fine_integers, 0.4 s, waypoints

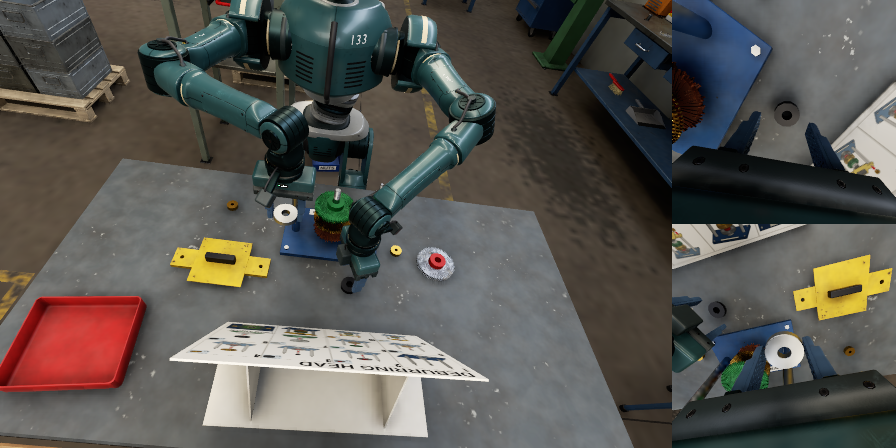R 511 -50 185, -1 0 -100, 1 -100 0, 51. L 563 113 57, 0 0 -100, 93 36 0, 63. Base. Camera 949 25 713, -63 5 -78, -7 99 12
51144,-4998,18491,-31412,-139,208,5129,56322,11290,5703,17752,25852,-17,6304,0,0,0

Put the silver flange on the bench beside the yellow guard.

48223,-11930,12032,-31419,9,198,3960,52511,9748,14097,25365,18428,-25,6304,-4,2,0
